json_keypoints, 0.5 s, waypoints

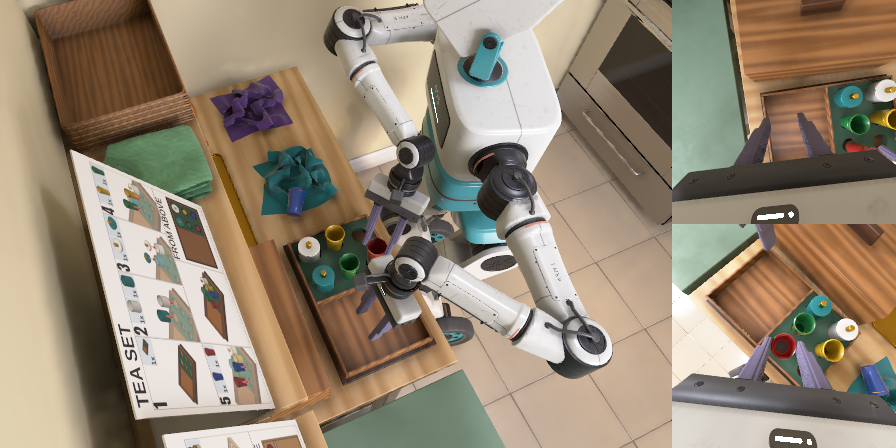R 273 215 126, 25 33 -91, 83 -56 2, 47. L 315 412 159, 24 9 -97, 34 -94 0, 50. Base. Camera 435 778 1230, -5 -49 -87, -100 6 3
{"right": {"points": [243.0, 174.8, 234.9, 245.1, 233.3, 125.0, 300.4, 196.0, 126.5]}, "left": {"points": [285.7, 401.6, 274.6, 327.0, 378.8, 158.8, 302.9, 445.0, 158.6]}, "base": [0.0, 0.0, 0.000]}

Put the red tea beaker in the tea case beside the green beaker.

{"right": {"points": [243.0, 174.8, 226.2, 249.1, 230.6, 116.4, 296.4, 198.7, 117.6]}, "left": {"points": [285.7, 401.6, 274.6, 327.0, 378.7, 158.7, 302.9, 444.9, 158.5]}}
